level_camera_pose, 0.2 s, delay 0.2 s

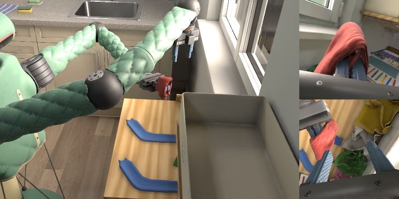R 150 575 1174, -3 100 5, 84 0 54, 64. L 86 688 1106, 61 -15 -78, -79 -8 -61, 4. Camera 933, 1 56 83, 100 -3 0
R537644543497600505584500554064 L522672527561485422421492439004

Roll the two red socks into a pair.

R537641534495599509586500550070 L521672526557482420423520440000
